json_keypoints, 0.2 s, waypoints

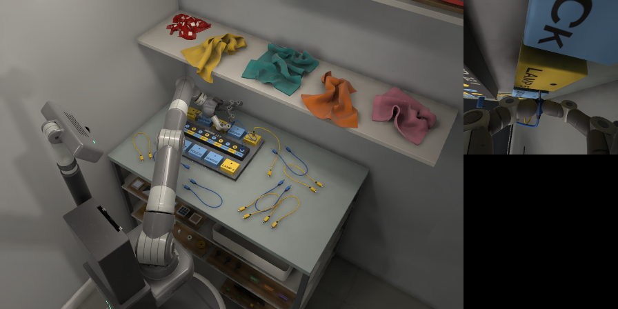R 728 317 57, 40 -68 -62, 85 52 -1, 5, tips 0 -17 157, 30 126 156, 0 12 160, -30 122 160. Base. Camera -233 -691 1381, 46 48 -74, 73 -69 0
{"arm": {"points": [679.5, 398.5, 131.2, 716.9, 310.8, 57.3, 738.7, 324.0, 57.1], "thumb": [0.0, -17.2, 157.4], "index": [30.3, 126.2, 155.5], "middle": [0.0, 11.6, 160.0], "ring": [-30.3, 122.0, 159.5]}, "base": [0.0, 0.0, 0.000]}

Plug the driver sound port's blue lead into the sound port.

{"arm": {"points": [678.3, 401.5, 127.0, 718.1, 314.5, 53.8, 735.2, 324.8, 53.6], "thumb": [0.0, -13.4, 155.3], "index": [30.3, 126.5, 154.9], "middle": [0.0, 4.9, 156.1], "ring": [-30.3, 122.0, 159.7]}}
